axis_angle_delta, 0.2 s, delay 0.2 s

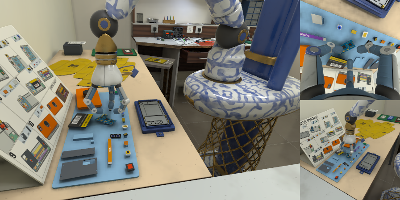R 539 64 49, 3 15 -99, 35 92 16, 38, tips 0 -27 132, 23 13 132, -23 13 132. Base. Camera 616 563 360, -35 -81 -47, -93 37 5

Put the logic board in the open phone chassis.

position: 0.1 0.0 -1.0; rotation: -0.06 -0.93 -0.37 0.2; gripper: 3.8; thumb: 0.0 0.0 -0.1; index: 0.1 0.0 0.0; middle: -0.1 0.0 0.0
base: 0.0 0.0 0.0
